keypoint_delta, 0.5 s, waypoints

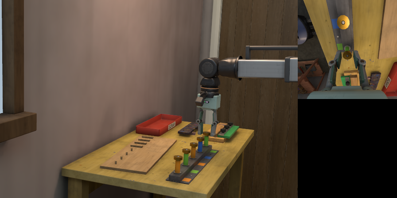R 223 368 1556, 0 100 0, -91 0 42, 34. Camera 1220, 1 17 99, 100 -4 0

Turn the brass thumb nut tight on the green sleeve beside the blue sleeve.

R500500500486500565514500436
